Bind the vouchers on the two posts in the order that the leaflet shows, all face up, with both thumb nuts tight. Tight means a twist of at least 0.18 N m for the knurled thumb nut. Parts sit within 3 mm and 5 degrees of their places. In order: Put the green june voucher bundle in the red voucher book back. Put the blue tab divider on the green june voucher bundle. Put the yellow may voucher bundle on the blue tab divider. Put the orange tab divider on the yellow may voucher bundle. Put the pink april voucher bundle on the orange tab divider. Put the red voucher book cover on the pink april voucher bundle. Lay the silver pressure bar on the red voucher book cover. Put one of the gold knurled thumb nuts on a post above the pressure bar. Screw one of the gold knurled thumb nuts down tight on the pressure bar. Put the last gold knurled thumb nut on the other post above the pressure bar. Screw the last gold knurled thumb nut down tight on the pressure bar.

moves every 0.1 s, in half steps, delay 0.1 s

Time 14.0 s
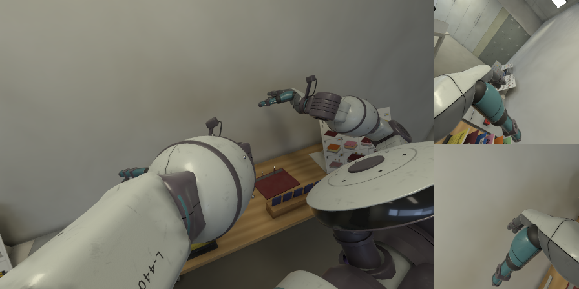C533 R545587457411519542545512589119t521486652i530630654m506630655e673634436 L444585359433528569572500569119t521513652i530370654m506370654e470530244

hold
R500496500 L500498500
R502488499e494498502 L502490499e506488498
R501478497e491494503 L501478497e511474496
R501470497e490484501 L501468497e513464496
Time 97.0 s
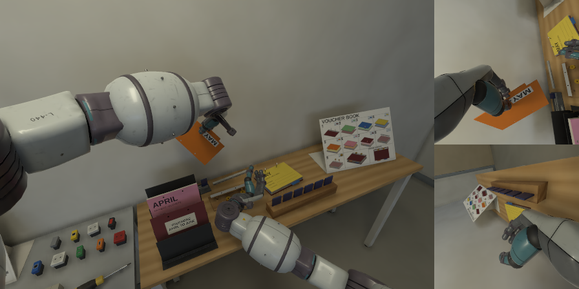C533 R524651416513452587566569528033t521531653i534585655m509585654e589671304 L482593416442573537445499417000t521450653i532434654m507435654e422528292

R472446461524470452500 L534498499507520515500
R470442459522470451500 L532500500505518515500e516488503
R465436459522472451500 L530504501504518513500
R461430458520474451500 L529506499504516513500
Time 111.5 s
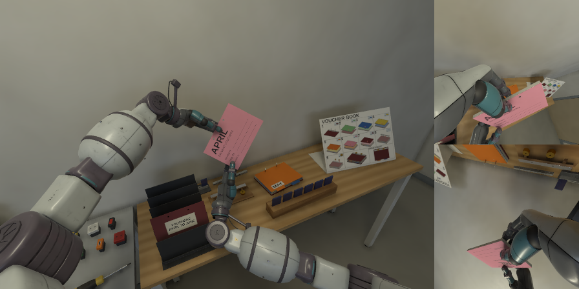C533 R500627401523415547495547588012t522540653i534570655m509574654e585669307 L492594418587546485509454411003t521454653i533432655m509431653e412578294

R503496501t500505500m500495500
Rt499500500i499499499m500495500
R500498500m500495500
Rt500508498i498493498m500498499
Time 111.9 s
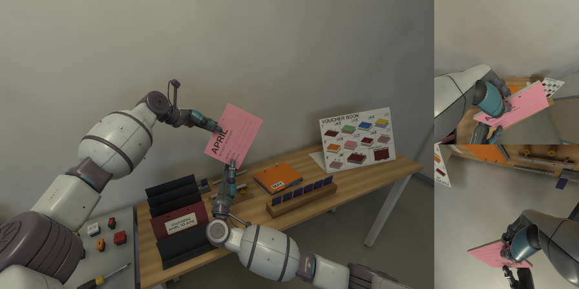C533 R501626401523415547495547588007t521541654i534568655m509568655e585669307 L492594418587546485509454411003t521454653i533431655m509431654e412578294

Rt502521494i498488497m500495497
Rt503531488i497483494m499490493 Lt503477492i498512495m499509496
R504500499t504533487i496482493m499487493 L504502499t501492498i500504499m499503499
R506502498 L508504497t500501500i500499500m500500499
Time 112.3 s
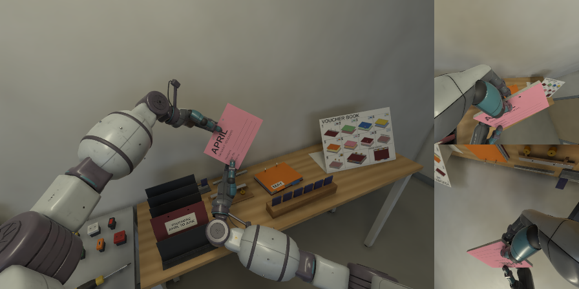C533 R501626401523415547495547588003t522543653i535566656m509568654e585669307 L492594418587546485509454411003t521455653i533432655m509431654e412578294

R508504499 L510504499m500500499
R508502499 L510504499i499499500m500500499
R508502499 L509504497t501500500i500499500m500499500
R508504499 L506504498t501502500i500497500m500498500
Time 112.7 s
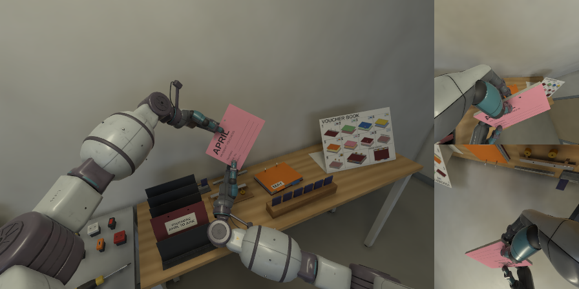C533 R502627401523415547495547588003t522543654i536565656m510568654e587669307 L494595418587546485509454411007t521457653i533430655m509429654e412579294

R510504499 L496498499t501507499i500489500m500494500
R512506498 L486492503t500510500i500488499m500489500
R514506497 L476486504t500511500i500489499m500485500
R518508496498502501500 L466486501501500504500t500511501i500491500m499483500
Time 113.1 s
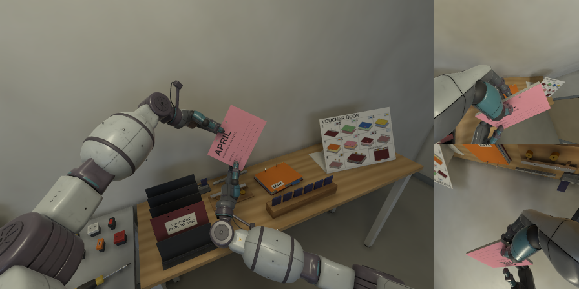C533 R505628401523415547495547588003t521543654i536565655m510568654e590670306 L492594418587546485509454411024t522464653i533419655m509420654e412578294

R530514501488510502500 L455500479506500517500t500507500i500493500m500491500
R540520508475518502500 L447520454511498532500i500496500m500499500e434470454
R542520511465526501500e481512487 L441540437516496541500e421464440
R539518517458530501500 L436554433518498549500
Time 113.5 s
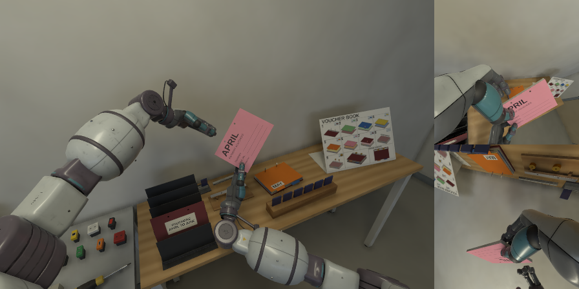C533 R512633403529422556503559581003t521543654i536564655m510568654e589672303 L482597413579561489517462409041t522472653i533412655m509409654e400573285

R537518523456530502500t505533487m498486493 L436564435517498551500
R536522526456530502500 L441568437515498552500
R535524529454530502500 L444570439515498552500
R533522529453530503500 L444568439517496551500e459474452
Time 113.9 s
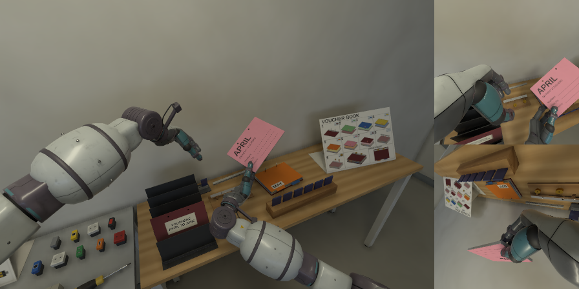C533 R521638408543443570518581555003t521543654i536564655m511568654e578673302 L468612398550587501530483406041t522472653i533412654m509411654e387567271

R533524529453528505500 L445572436517496551500e467482456
R531528530455526504500t506534487i494485494 L449572435515498552500e473496463
R530536534455526504500 L455572439514498548500e480506471
R530550534455526504500 L462572447511498540500e485516480
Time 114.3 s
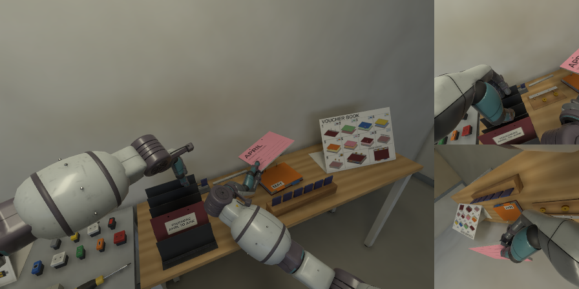C533 R529645415558469575525595520003t521542654i534564655m511567654e566670306 L454628385514598514534508406041t522472653i533412654m509411654e380566262

R521550527468518504500 L472560459508498531500e489520487
R511544515482510504500 L481546468505498522500e493518492
R506528506 L492526482
hold
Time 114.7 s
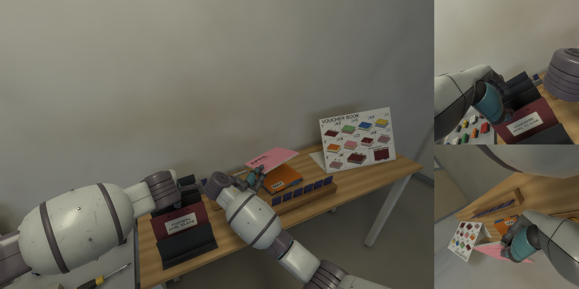C533 R534657420568486572524597496003t521542654i533565656m510567654e560668309 L448641376494598520533521408041t522472653i533412654m509411654e378570260

R502496499500500500500
Rt507534486
hold
R498500501
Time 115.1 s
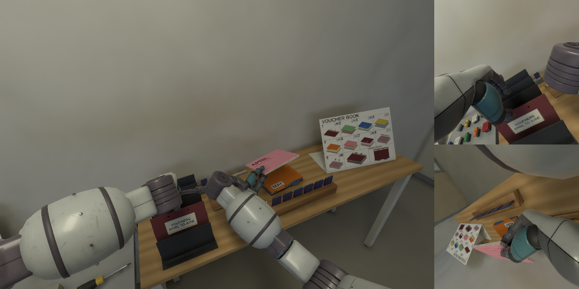C533 R534657420568487572523597496003t521542654i533565656m510567654e560668309 L448641376494598520533521408041t522472653i533412654m509411654e379570260

hold
L499500498
hold
hold
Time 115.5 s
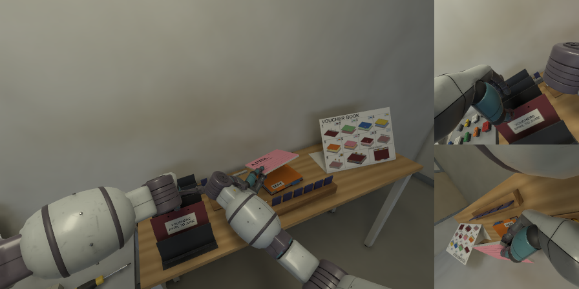C533 R534657420568487572523597496003t521542654i533565656m510567654e560668309 L448641376494598520533521408041t522472653i533412654m509411654e379570260

hold
R501520521503502501500
R506542542504504501500 L498500501
R526564554505506503500 L499502503
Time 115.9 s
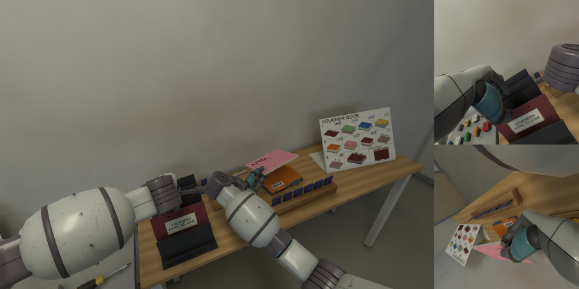C533 R534661424569486571523597497003t521542654i533565656m510567654e558667311 L448641376494598520533521408041t522472653i533412654m509411654e379570260

R549580558505508503500
R557582551505506503500
R549572541503504503500
R535558524501502504500
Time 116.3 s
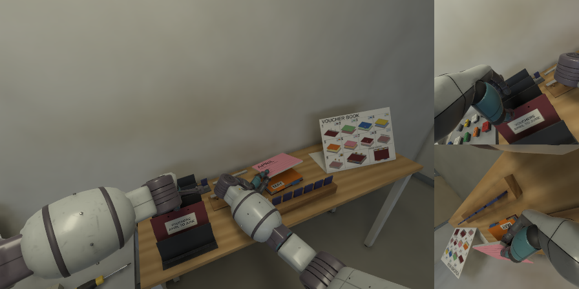C533 R545678436573486566521598498003t521542654i533565656m510567654e560665314 L448641377494598520533521408041t522472653i533412654m509411654e379570260

R521540514
R510522505
Rt508535486i497485494
hold
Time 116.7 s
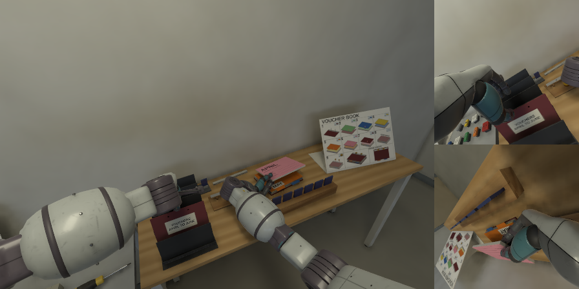C533 R548684437574486566519598498003t521542654i534565656m510567654e560664314 L448641376494598520533521408041t522472653i533412654m509411654e379570260

R500500500502500499500
hold
hold
R497500503502498499500 L497514503501502502500t500498500i500501500m500501500
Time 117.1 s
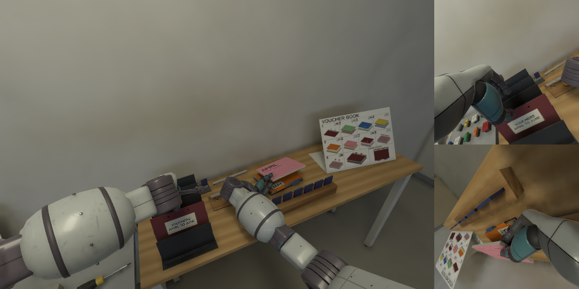C533 R548684437574486566519598499003t522542654i535564656m511567654e560664314 L448641376494598520533521408041t522472653i533412654m509411654e379570260

R495504504 L495528504t500495500i500505500m500504500
R493506504 L496538501
R492504503 L498540501t500496500i500505500m500504500e504518505
R494502502 L499538504t500496500i500505500m500504500
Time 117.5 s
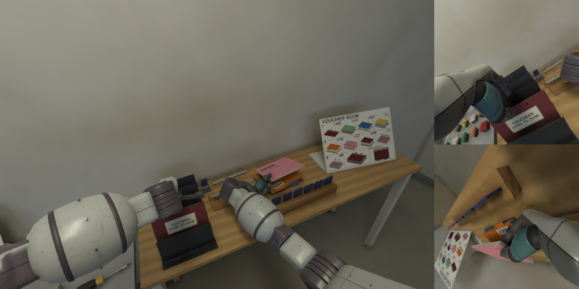C533 R547685438573486567519598499003t522542654i535564656m511567654e560664314 L447647377493598520532521408032t522468653i533416654m509414654e379573260

R498502501 L498536507i500505500m500504500
R500500500 L498534507t500497500i500505500m500504500
R501500497 L497530505498500501500t500497500i500505500m500504500
R503500497t508535485i496487494 L499524504491500499500t500496500i500505500m500504500
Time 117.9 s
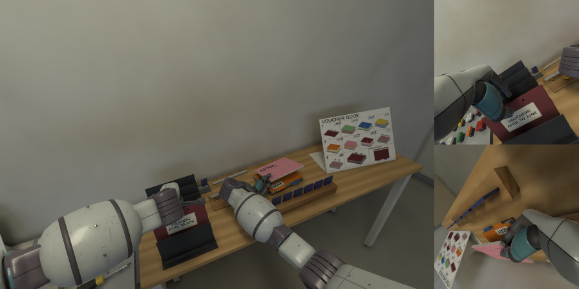C533 R546686438573486567519598499003t522542654i535564656m511567654e559664315 L447656379493598519532520407023t522464653i533422655m509420654e380578262

R506500498 L499518503484500495500t499496500i500505500m500504500e511488513
R504502501 L499512503481500494500t499496500i500505500m500504500e511482515
R503500503 L499510503480500492500t500496500i500505500m500504500e511484515
R499504503500500500500 L499510503479500492500t500496500i500505500m500504500
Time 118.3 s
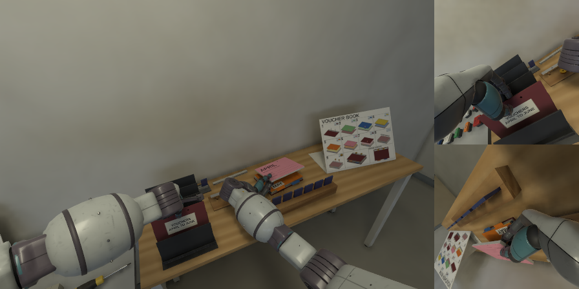C533 R547686438573486567519598499003t523543654i536566655m511567654e560664314 L447660379498600506533506406013t521460653i533428655m509425654e382576265

L497502505481500494500t500496500i500505500m500504500
R498502501 L499500504488500496500t500496500i500506500m500504500
R499502498 Lt500496500m500504501
R499502498 Lt500496500m500504500
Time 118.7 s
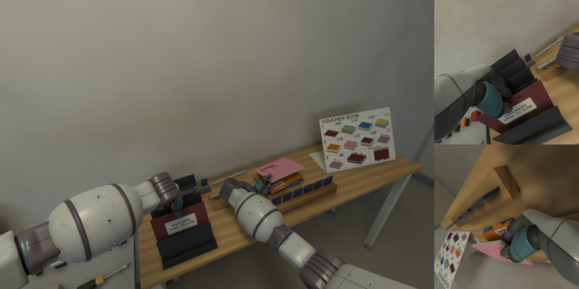C533 R546686439573487567519598499003t523543654i536566655m511567654e559664315 L447660379501600496532496405003t521455653i534434655m509429654e384575267

Lt500501500i500501499m500505500
Lt500498499i500503499m500501499
Lt501488496i498508497m499504498
Lt502476491i497512495m499508495
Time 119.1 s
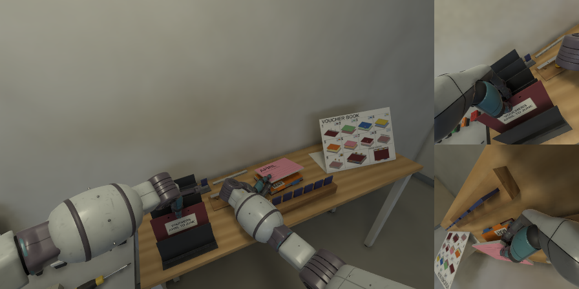C533 R546687438573487567519598499003t523543654i536566655m511567654e559664314 L447660379501600497532496405000t521455653i534435655m509433654e384575267

Lt504469487i496516493m499512493
Lt504471488m499511494
R502498499 L500498500
R502500499499500498500
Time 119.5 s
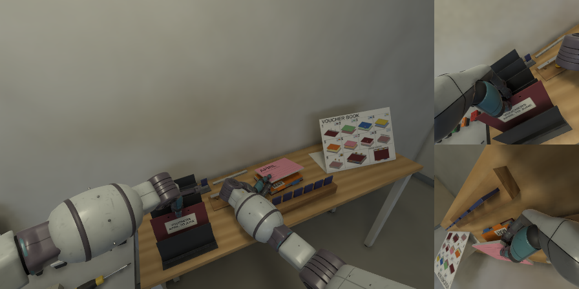C533 R546687438573487567519598499003t523543654i536566655m511567654e559664314 L447660379501600497533496406000t522452653i535436655m509434653e384575267

R502500499
R502500499499500498500
hold
R499500498499500498500
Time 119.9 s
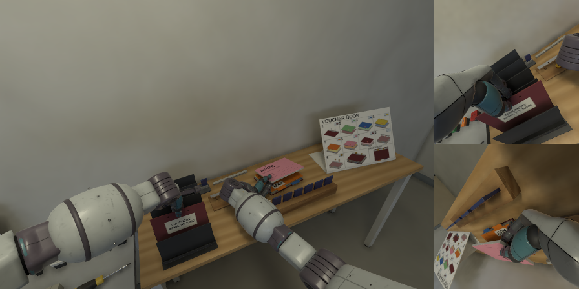C533 R547687438573487567519598498003t523543654i536566655m511567654e559664314 L447660379501600497533496406000t522452653i535436655m509434653e384574267

hold
R500500500
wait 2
Rt503518494i497493497m498493497
Rt500499500i500499500m500499500
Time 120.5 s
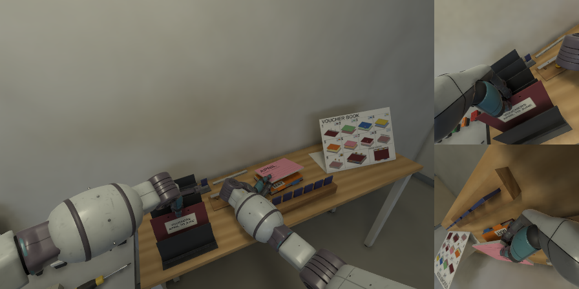C533 R547687438573487567519598497004t523543654i536566655m510567654e559664315 L447660379501600497533496406000t522452653i535436655m509434653e384574267

Ri500501500m500501500
hold
Rt500501500i500501500m500502500
Rt500500499i500500499m500502500
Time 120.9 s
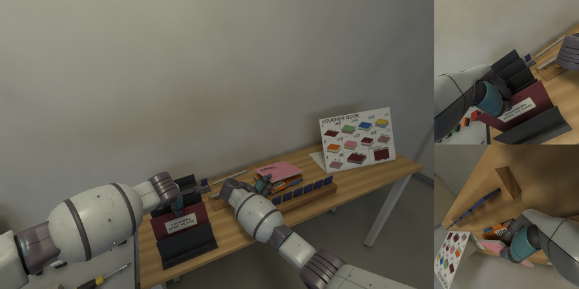C533 R547687438573487567520598497009t523539655i536569656m510568654e559664315 L447660379501600497533496406000t522452653i535436655m509434653e384574267

Rt500497499i500506500m500506500
Rt499495498i499508498m500511500
Rt499492499i498515498m499516501
Ri498515498m499520502
R503506501499500498500t499497500i498513498m499520502
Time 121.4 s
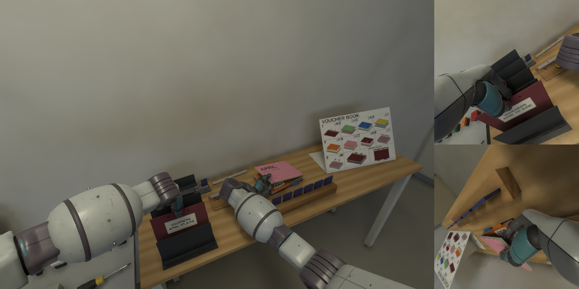C533 R546686438573487567520598498019t522535653i535577654m510572652e559663315 L447660379501600497533497406000t522452653i535436655m509434653e384574267

Rt499500500i499502500m498519502
R505510503496500506500t499501500i500496501m499519503
R506510504488502521500m499520504
R508508506483502531500m499520505
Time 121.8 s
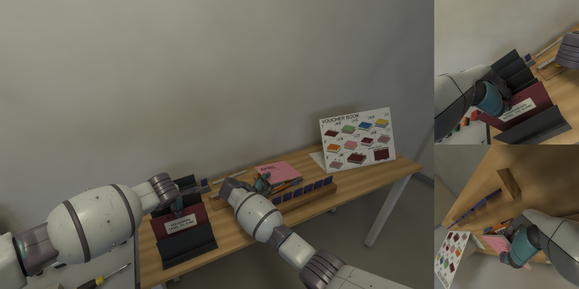C533 R546685438573492568515599495029t521532653i534585654m508579651e559663315 L446660378501600497533496406000t522452653i535436655m509434653e384575267

R508506506480502534500i500498500m500520505
R508508504480502534500i500498500m500519505 Li495517493m499510495
R506508504480502534500
R504506505480502534500i499497500m501517504 L499498503
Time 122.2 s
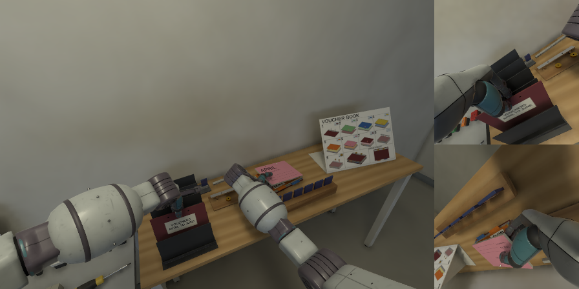C533 R547686438573521566489597481031t521533653i534584655m508583654e558662316 L447660379501600497533496406000t522452653i535436655m509434653e384575267

R506504506479502532500
R506502504481502532500m502509503
R502504499482500529500m502506502 L501498502
R493506492484500522500m501504502e485494505 L501496502
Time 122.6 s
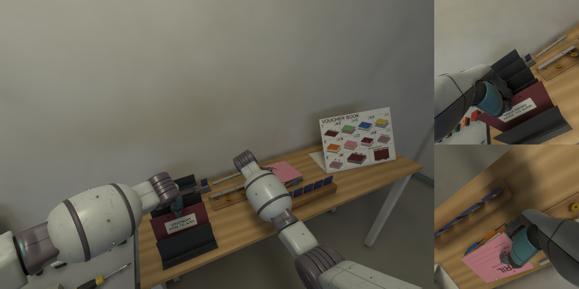C533 R548688439565548560466588467034t521533653i533582655m509592656e556660319 L446660379501600497533496406000t522453653i536436655m509434653e384574267

R484508484490500514500m501501501 L501492502497500499500
R476508478i500499500m500499501 L499484503
R471504476498502501500m500495499 L498474507496500499500
R473494475m499491498 L498464507493500498500
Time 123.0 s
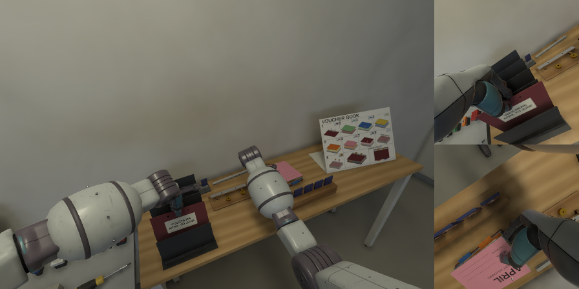C533 R544689435560557557458582462035t521533653i533582655m510593657e553661317 L446657379502600495533495406000t522453653i536437655m509434653e384573268

R481482481m499492497 L499452509491500497500e507466508
R487464487i500501500m500494498 L497432511486502496500e510454511
R491448492 L496406518481502494500e516446516
R494456496m500499500 L494416515483500493500e516458516
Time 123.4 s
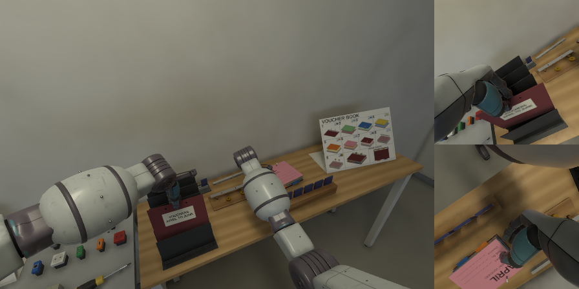C533 R540683431560557556458582462030t521533653i533582655m509583655e551661316 L446645381504599486532486406000t522453653i536437655m509434653e386564270

R497480499 L498456507491500497500
R499500498
hold
hold
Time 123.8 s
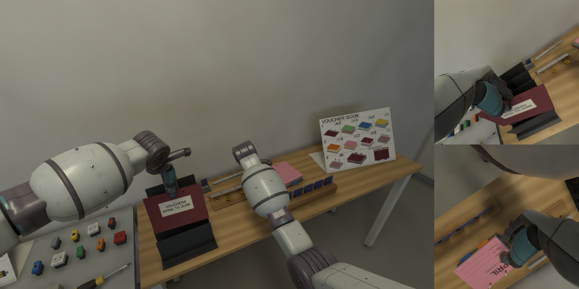C533 R539679431560557556458582462030t521533653i533582655m509583655e551660317 L445637382506598480532479408000t521453653i535438654m509434653e387561271

hold
hold
R502502499 L502500499i494516492
hold
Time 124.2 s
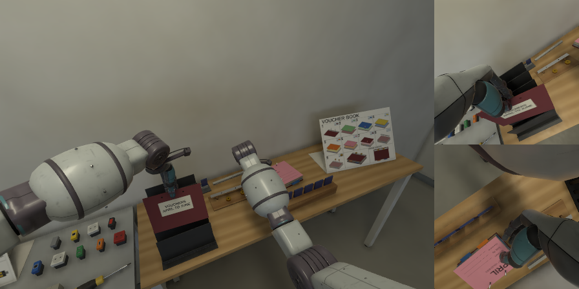C533 R539679431560557556458582462030t521533653i533582655m509583655e551660317 L445636382506598480532480407000t521453653i536438654m509434653e387561271

hold
hold
R491484480515492495500t500498501i500502500m500502500 L509474508500498494500
R482468459535484491500i500503500 L519450519500494487500
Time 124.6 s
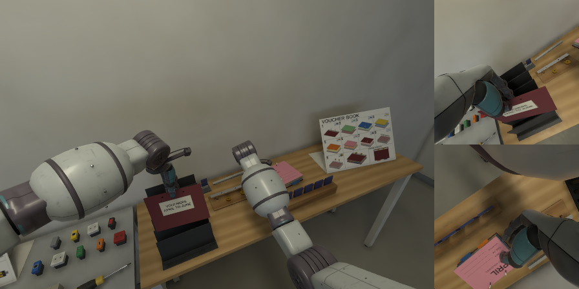C533 R539679431560556557459583463030t521533653i533583655m509583655e552662314 L446636382507598480532479408000t521453653i538440653m509433654e388561271

R479464450546480487500t500498500e576564431 L532436525500492481500t505471488i491515493m499512494
R481464449550478486500e619552446 L541434529500492475500e514488516
R484470453552476485500e621542445 L549434534499490471500
R484474457554476484500e587542427 L555436539500488468500
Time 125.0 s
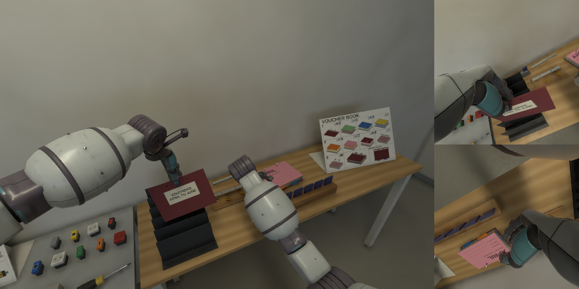C533 R534669421553527580471595488034t521531653i533585655m509585655e572674301 L454622388524595481534474410000t521453653i535439654m509433654e391558275

R484474457554476484500e573538421 L557442540501486466500t506471488i494515493
R480470454554476484500e580528429 L557444538501486464500
R483464455556476486500e587516439 L558442536501486464500
R486464456554476486500 L565446537500486462500
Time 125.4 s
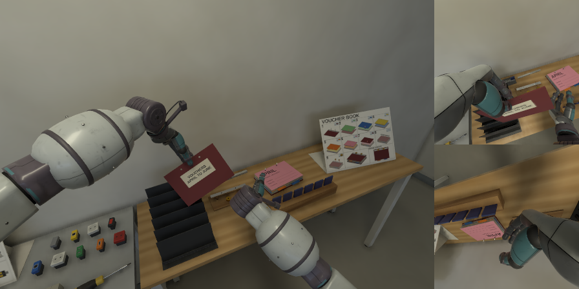C533 R530661412539487591480596522035t521530653i533585655m509585655e588680287 L467608397549586485535465413000t521453653i534438654m509433654e395560280

R486464458554474486500 L568452539500486462500
R483460461556474486500 L568454539500486462500
R480454460556474486500 L566456539500486462500
R479446461554474486500 L563460536500486462500e523520520
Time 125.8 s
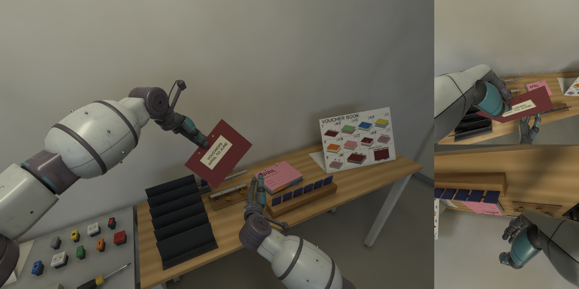C533 R526651403520449583481582555035t521530653i533585655m509585655e605679279 L483596406572569491532455417000t521453653i534438654m509433653e401565286

R479438463553474487500 L559470533501486464500
R479430469551474487500 L556474530502486468500t507471488
R484432482537480490500 L546490525501488472500
R489440497523488492500 L536496520501492478500
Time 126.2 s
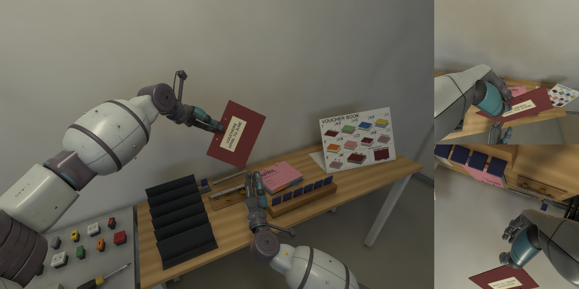C533 R521636394502421562475559577035t521530653i533585655m509585655e616675281 L496588413587549499528448420000t521453653i534438654m509433653e406570290

R492464501511494496500 L519500513500494487500
hold
hold
hold
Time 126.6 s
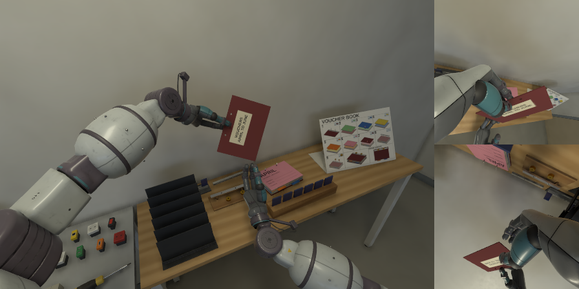C533 R519629394498417556473554580035t521530653i533585655m509585655e617673283 L500588416591542502527445421000t521453653i534438654m509433653e407573290

hold
R501500502
hold
hold
